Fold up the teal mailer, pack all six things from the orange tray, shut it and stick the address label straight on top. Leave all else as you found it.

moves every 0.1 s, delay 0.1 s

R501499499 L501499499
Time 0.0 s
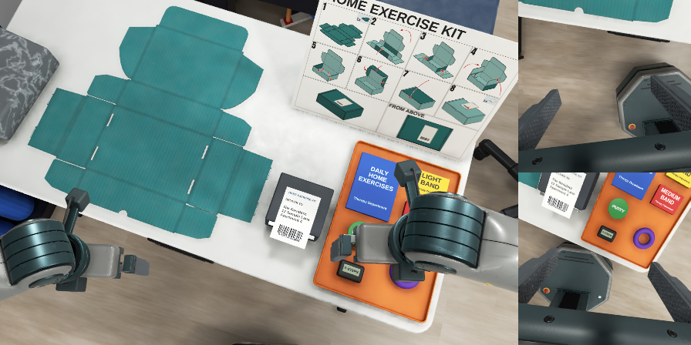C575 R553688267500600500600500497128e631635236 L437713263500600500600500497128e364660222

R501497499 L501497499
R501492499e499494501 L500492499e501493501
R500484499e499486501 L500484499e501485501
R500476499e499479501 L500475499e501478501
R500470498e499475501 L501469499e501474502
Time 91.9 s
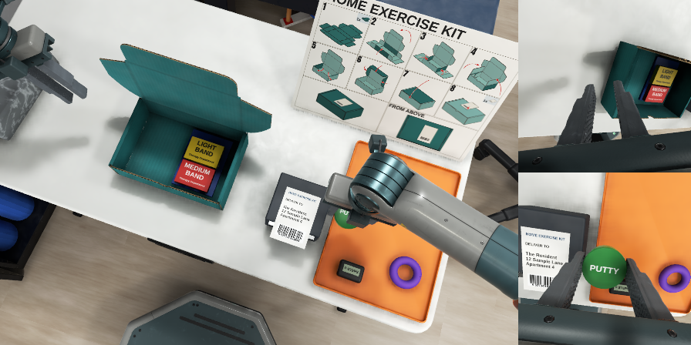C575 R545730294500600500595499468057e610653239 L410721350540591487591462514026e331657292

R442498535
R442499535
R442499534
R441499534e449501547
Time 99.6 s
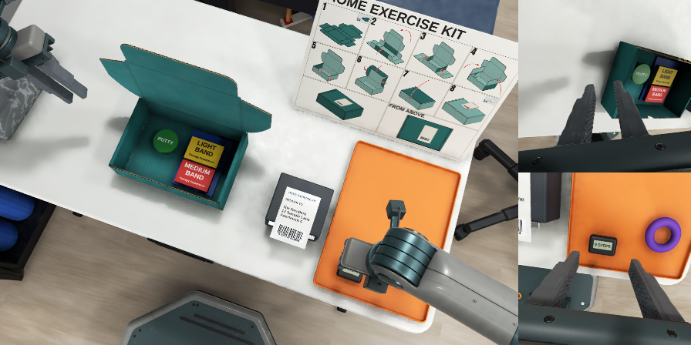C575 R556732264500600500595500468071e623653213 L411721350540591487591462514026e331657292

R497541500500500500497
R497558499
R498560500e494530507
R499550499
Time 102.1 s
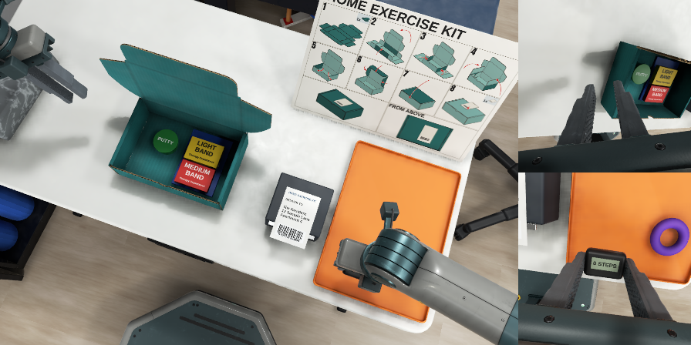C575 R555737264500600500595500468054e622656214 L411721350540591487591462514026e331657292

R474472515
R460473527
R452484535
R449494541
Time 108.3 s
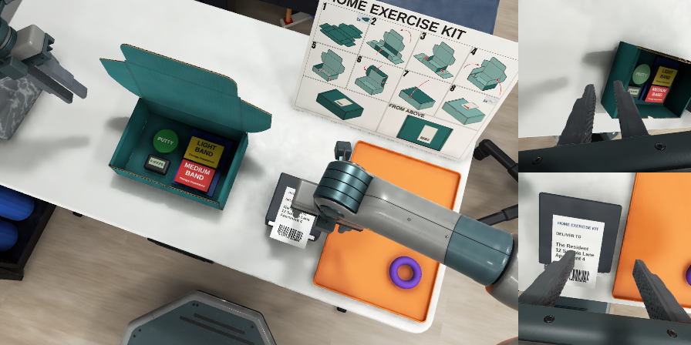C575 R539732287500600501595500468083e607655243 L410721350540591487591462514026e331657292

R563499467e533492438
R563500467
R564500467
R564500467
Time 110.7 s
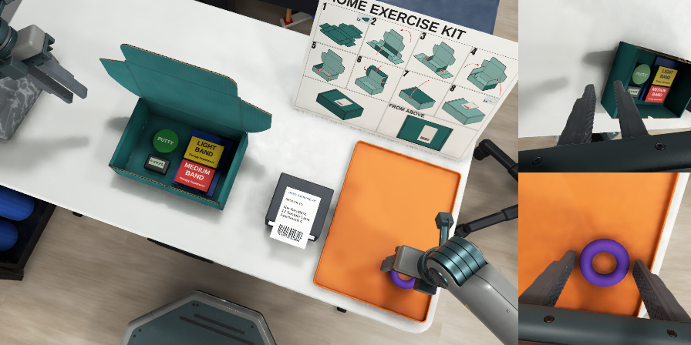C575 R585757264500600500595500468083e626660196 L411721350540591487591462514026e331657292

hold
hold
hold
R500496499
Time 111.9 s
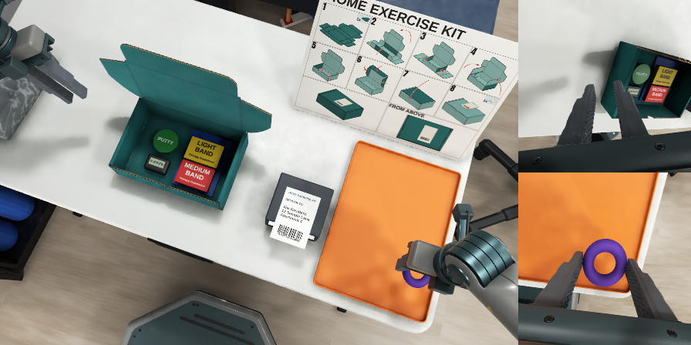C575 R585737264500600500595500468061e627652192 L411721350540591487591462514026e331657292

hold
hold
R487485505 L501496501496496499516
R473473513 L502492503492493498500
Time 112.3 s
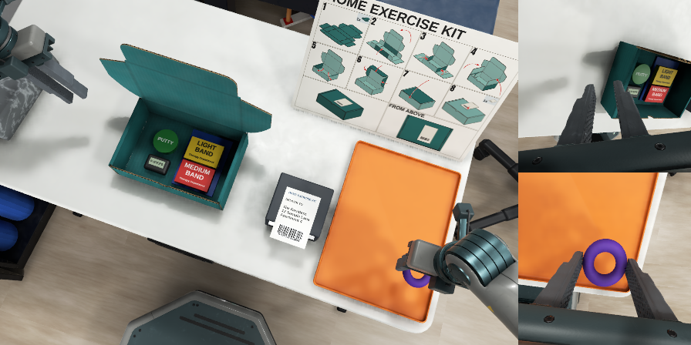C575 R585737264500600500595500468061e627652192 L411721350540591486591462514026e331657292

R457473523 L504490506489490497500
R449483531 L504489507488489496500
R443493534e482500568 L504489506488488496500
R441497536e478500570 L504488506488488496500
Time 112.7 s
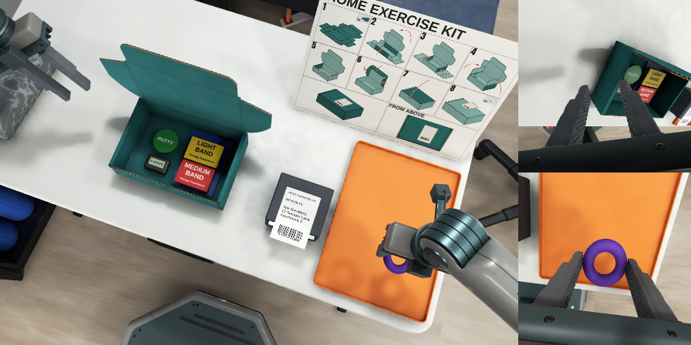C575 R572730272501600500595499468061e625651204 L412718352545587481588461528042e333657294

R441498536 L503488506488488497500
R441499536 L504488506488489497500
R441499537 L504488506488489497500
R441499537 L505488506488489496500
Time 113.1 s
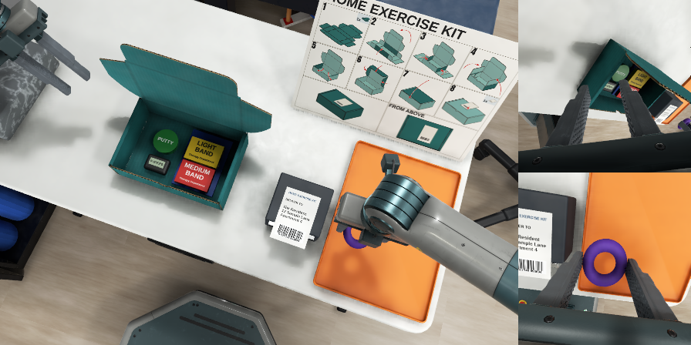C575 R552730284501600499595499468061e617651226 L413715355551582475581463545042e336658296

R441499537 L504488506488488496500
R441499536e458501557 L504488505488488496500
R441499536 L504488505488488496500
R441499536 L505488506487488497500
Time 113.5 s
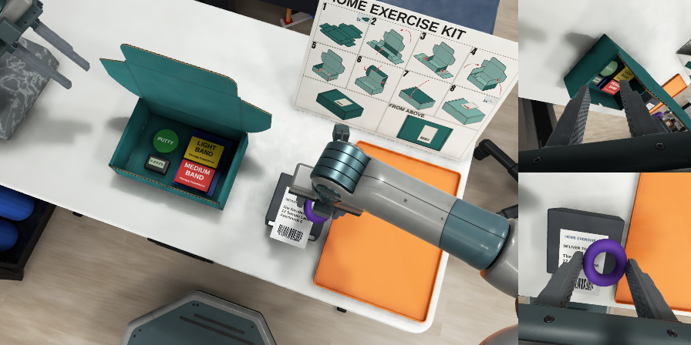C575 R530730297500600499595499468061e601652251 L414711357559575471571467562042e338658299

R441498535 L505488506487489497500e510498507
R440499534 L505488506488489497500e509498507
R439499531 L505488506488489496500
R437499529 L505488506488488496500
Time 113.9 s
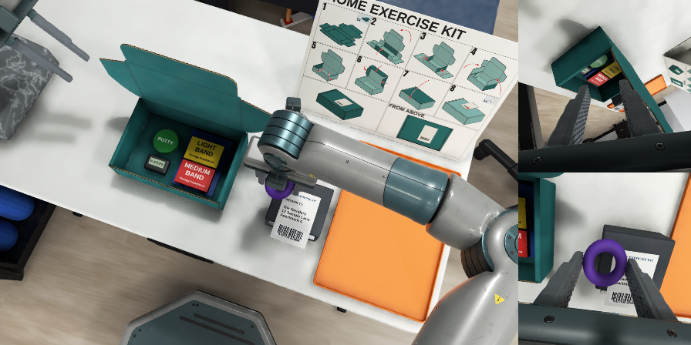C575 R513730308501600499595499468061e588652263 L415708359565569469563474573042e340658300

R436499527 L504488506488488496500
R436499525 L504488506488488496500
R435499523 L504488506488488497500
R436500522 L505488505488489497500
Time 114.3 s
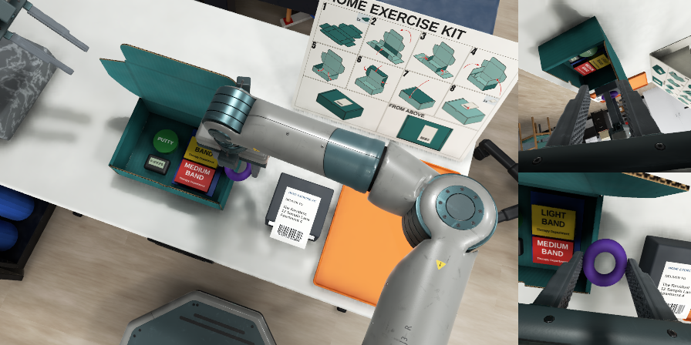C575 R492730317501600499595499468061e569654275 L416704362572562469551482584042e341659301

R440510520 L506488504488489497500
R447523517 L506489504488489496500
R464541511 L508490503488488496500
R480552506 L512492501489489497500
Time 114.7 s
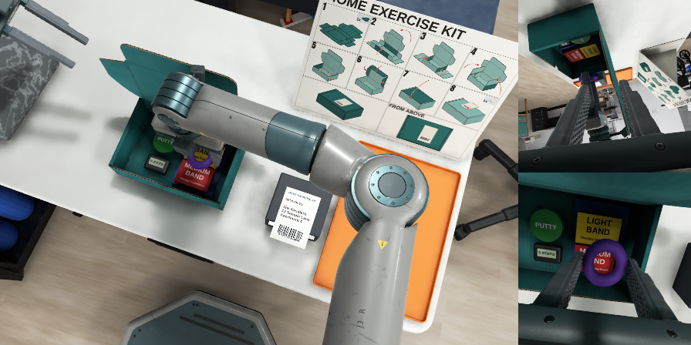C575 R473734323501600499595499468061e549656282 L418701364578555471540493592042e342659301

R494550501 L523494496492493498500
R499539500 L533497491
R501523499 L529499491
hold
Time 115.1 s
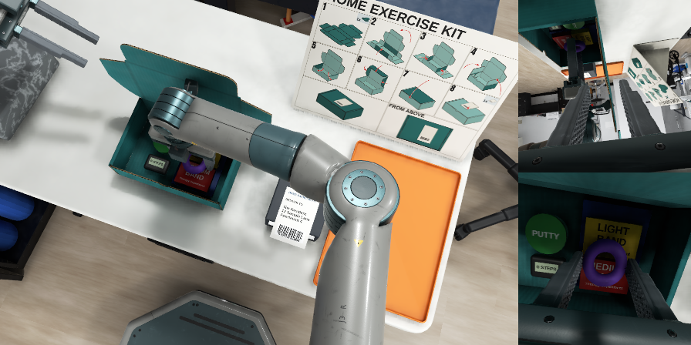C575 R470750324500600500595500468061e543666283 L425700363582550472532500595042e342661301

L506499497
hold
hold
hold
hold
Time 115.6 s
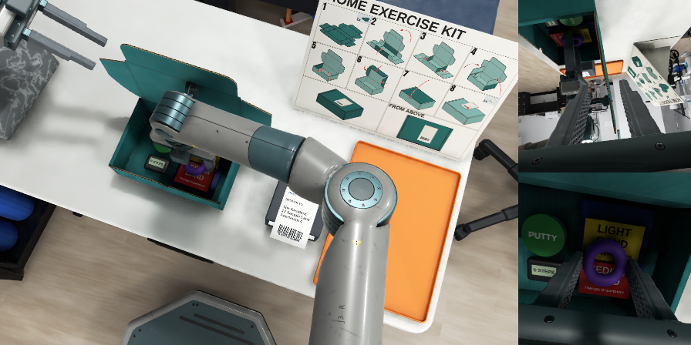C575 R470751324500600500595500468061e542667282 L428700362582550472532500595042e342661301

hold
R501498499
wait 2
R501499499500500500517 L513504494
R501495499 L525510491
R501477498 L534516487e508508504
R502456498500500501477 L537518486e510508506
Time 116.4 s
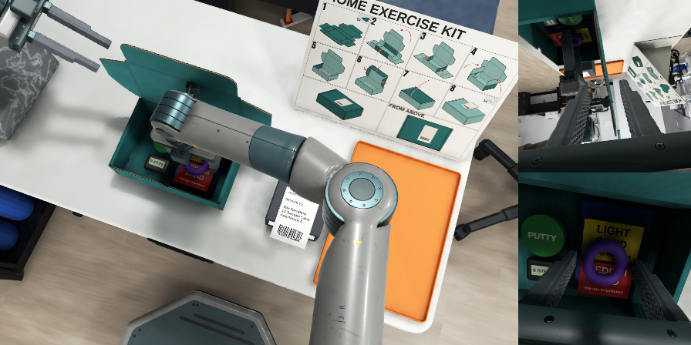C575 R470751324500600500595500468078e542667282 L431701361582550472532500595042e342662301

R506443497500502502500 L537520486
R511442496500504503500 L537521486
R518456494500509507500 L537521486
R525471493500514511500 L535519486
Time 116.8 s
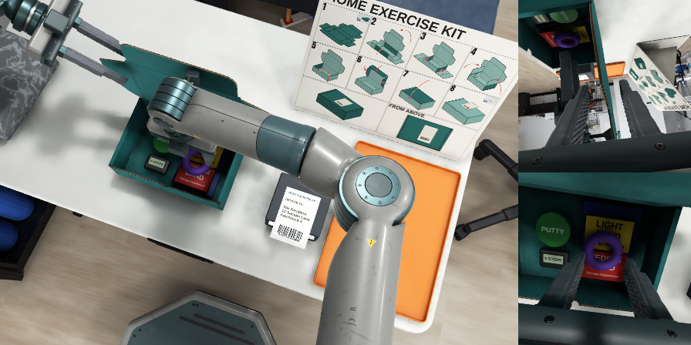C575 R471736324499600500594501467055e547659283 L443708358582550472532500595042e345665303

R531485491499517514500 L526513490
R535491490499519515500 L514507493500499500460
R537494489499519515500 L505502497500499500460
R537494489500520515500 L501500498500500500465
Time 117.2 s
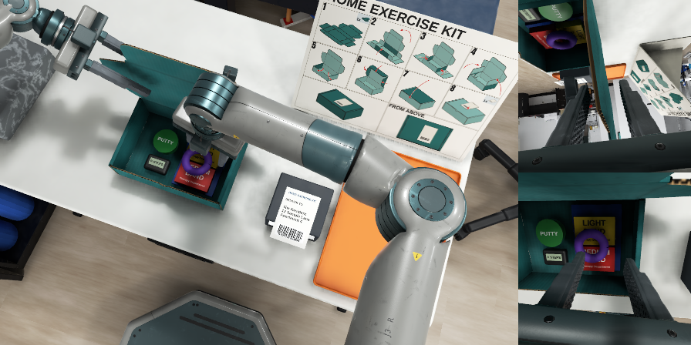C575 R480729322485599501586514451055e563658277 L452713355582550472532500595035e348668304

R537495489500520515500 L500499496
R537496490499520516500 L499499495
R537496491499519516500
R536495493499519516500
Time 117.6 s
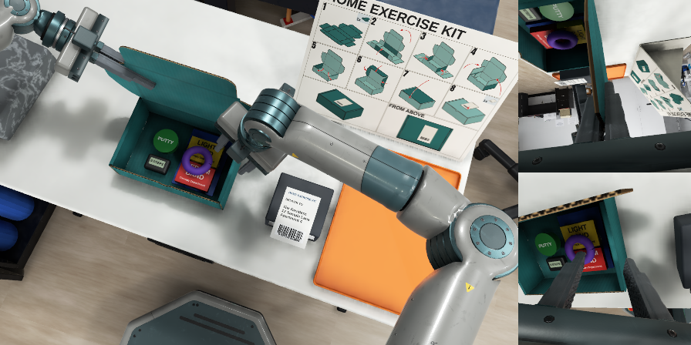C575 R492727319469595506570527433055e582663265 L452714354582550472532500595002e347668303

R535494497499519515500 L500499497500500500500
R533494501499519515500
R529495504496518516500
R525495506494517517500
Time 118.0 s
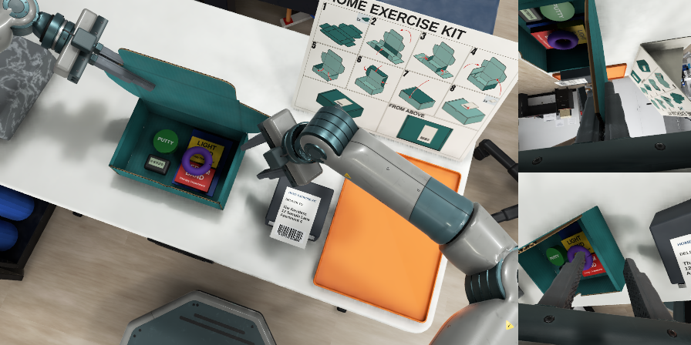C575 R504726318455589513548536420055e597669252 L452714353582550473532500595002e346668303

R523495509492517517500
R521495511491516517500
R520494514491516517500
R519494515491516517500
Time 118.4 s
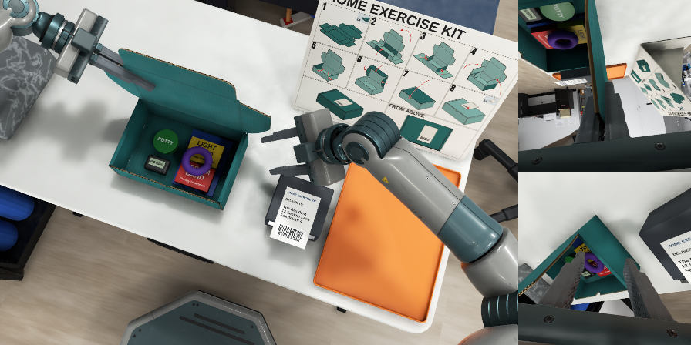C575 R511724321442580516525536410055e603673243 L452714353582550473532500595002e347668303

R519494517491516517500
R518494517491516517500
R517494518491516517500
R514494519491516517500
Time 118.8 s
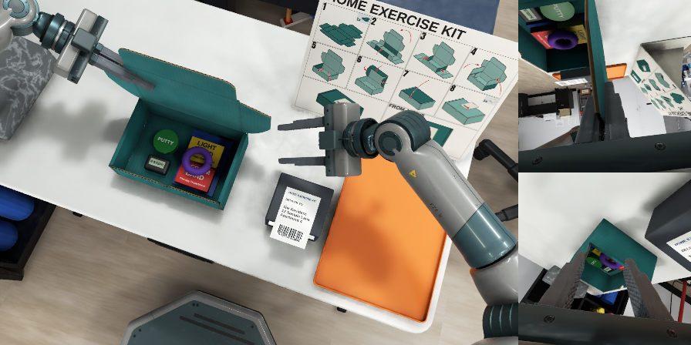C575 R518723327430568520499527404055e605679238 L452714353582550473532500595002e347668303

R510495523490515517500
R503495529489515517500
R490497539488514516500
R480497545488513515500e470510533
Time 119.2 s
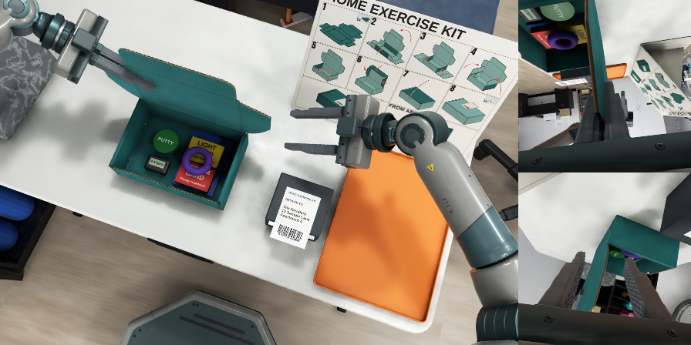C575 R521721334423558524481515403055e603683238 L452714353582550473532500595002e347668303

R480498535491509511500e474507528
R488499520e484503517
hold
hold
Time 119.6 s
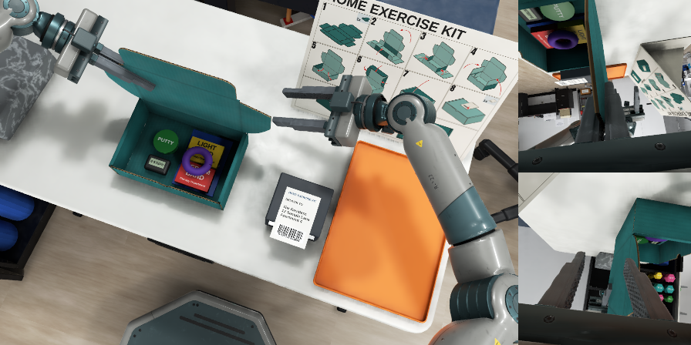C575 R515721346418550527469500405055e596685246 L452714353582550473532500595002e347668303

hold
hold
hold
R490501493
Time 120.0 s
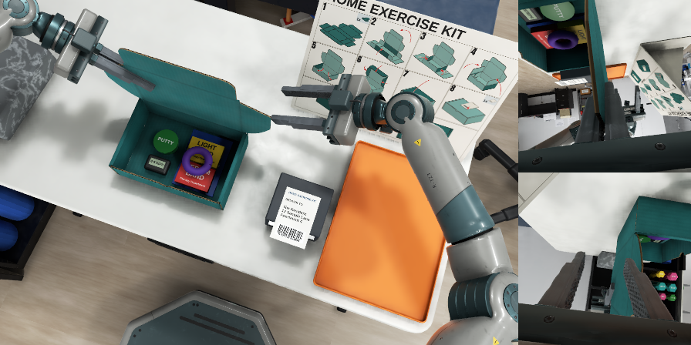C575 R515721347418550527468500405055e595685246 L452714353582550473532500595002e346668303

R479503486
R472499475
R470492469
R467484471
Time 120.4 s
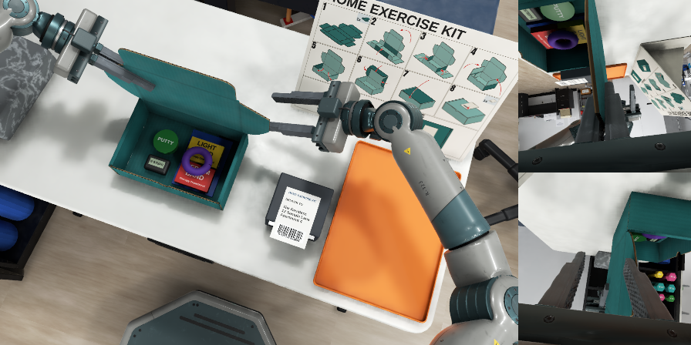C575 R509722342418550528468500405055e596686245 L452714353582550472533500595002e346668303

R461480478500499501500
R455477492
R454478504
R459484517
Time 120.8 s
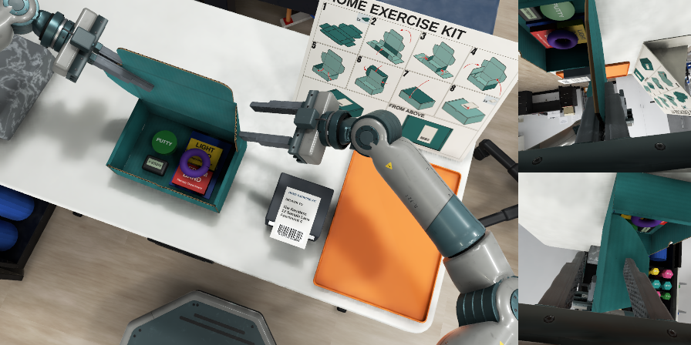C575 R497716336418551527468500405055e598684244 L451713353582549471534501594002e347669303

R467491523500500501485
R475496518
R482498508
R490498501
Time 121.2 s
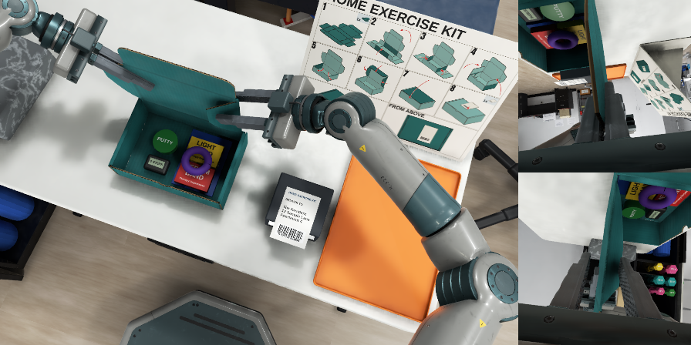C575 R486713342418550527469500405040e590683253 L451714354582550473531500595002e346668303

hold
hold
R500499499501500500479
hold
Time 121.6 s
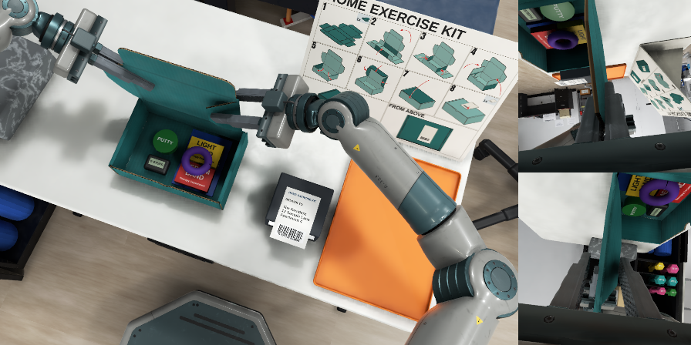C575 R484713342418550527469500405027e589683254 L452714353582550473531500595002e346668303

hold
hold
R501499499500500500487
hold
hold
